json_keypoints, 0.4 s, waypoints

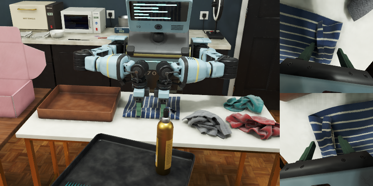R 504 -69 834, 1 1 -100, -100 0 -1, 71. L 506 44 834, 0 1 -100, 100 0 0, 71. Base. Camera 1674 38 1477, -90 -8 -43, -9 100 1
{"right": {"points": [503.5, -69.8, 954.1, 549.7, -69.4, 834.4, 458.5, -69.1, 833.9]}, "left": {"points": [506.5, 43.2, 954.2, 552.0, 44.1, 834.1, 460.8, 44.3, 834.2]}, "base": [0.0, 0.0, 0.000]}

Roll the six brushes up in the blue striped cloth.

{"right": {"points": [502.6, -69.5, 936.2, 547.4, -68.7, 816.4, 459.2, -68.2, 815.9]}, "left": {"points": [506.9, 43.2, 937.0, 550.8, 44.0, 817.0, 462.6, 44.2, 817.1]}, "base": [0.0, 0.1, 0.000]}
